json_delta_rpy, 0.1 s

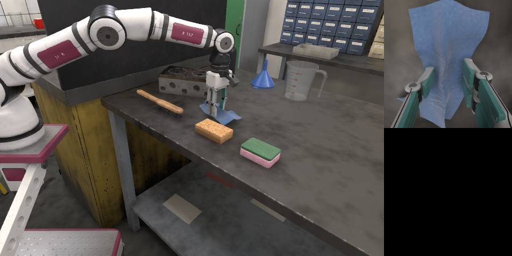R 426 -698 880, 0 -1 -100, -62 79 -1, 41. Camera -402 -585 1281, 86 -2 -50, -2 -100 1

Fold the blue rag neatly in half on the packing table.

{"arm": {"grip": 0.33}}
